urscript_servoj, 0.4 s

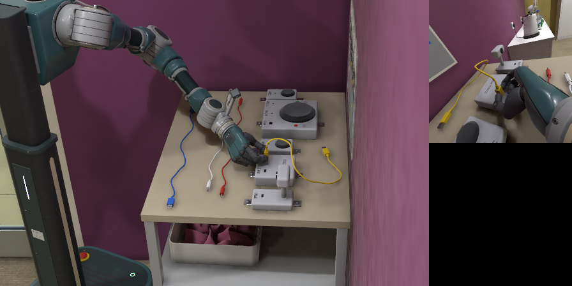R joints 60 -6 122 107 25 -5 -12, 190 -625 840, 26 -80 -54, -92 -38 11, 4, tips 20 33 106, 18 59 108, 7 45 63, -11 43 55, -22 42 50. Torso joints 719. Base. Camera -1329 -1371 1981, 72 44 -54, 48 -87 -6
servoj([1.0533, -0.0970, 2.1265, 1.8614, 0.4305, -0.0958, -0.2110])
rq_move(245)
set_thumb([0.020, 0.033, 0.106])
set_index([0.018, 0.059, 0.108])
set_middle([0.007, 0.045, 0.063])
set_ring([-0.011, 0.043, 0.055])
set_little([-0.022, 0.042, 0.050])
set_torso([0.719])
set_base([0.000, 0.000, 0.0000])

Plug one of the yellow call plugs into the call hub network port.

servoj([1.0635, -0.0975, 2.1280, 1.8785, 0.4295, -0.1123, -0.2068])
rq_move(255)
set_thumb([0.019, 0.054, 0.093])
set_index([0.023, 0.039, 0.094])
set_ring([-0.010, 0.044, 0.055])
set_little([-0.021, 0.041, 0.051])
set_base([0.000, 0.000, 0.0001])
